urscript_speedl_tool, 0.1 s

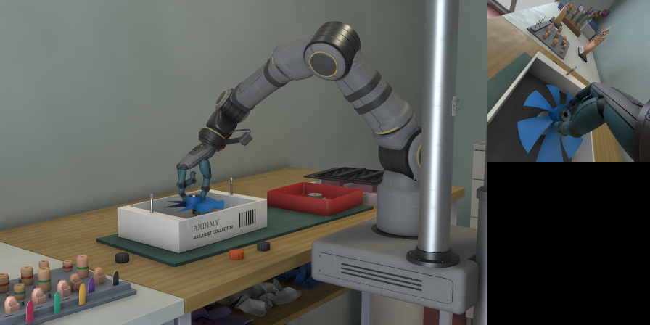R -111 295 1423, 0 100 0, -88 0 -47, 17, tips 13 19 104, 13 59 105, 5 37 53. Base. Camera 385, 0 15 99, 100 1 0

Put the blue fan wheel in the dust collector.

speedl(in_tool([0.000, 0.004, 0.024, 0.00, 0.00, 0.00]), a=5)
rq_move(250)
set_thumb([0.000, 0.000, 0.000])
set_index([0.000, 0.000, 0.000])
set_middle([0.000, 0.000, 0.000])
set_base([0.000, 0.000, 0.00])
